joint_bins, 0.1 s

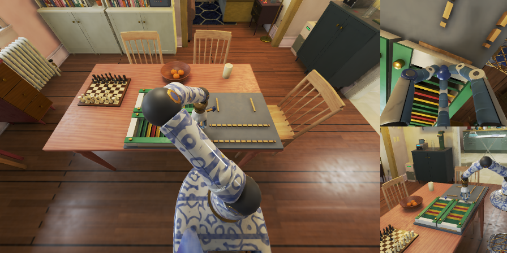R joints -59 52 -58 115 60 50 154, 467 100 84, 1 0 -100, -99 14 -1, 23, tips 0 -19 146, 17 10 145, -17 10 146. Torso joints 522. Base. Head 0 57. Camera 10 151 783, 54 0 -84, 0 -100 0

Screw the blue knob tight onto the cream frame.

128 128 128 128 128 128 129 14 128 128 128 128 128 128 128 128 128 128 128 128 128 128 128
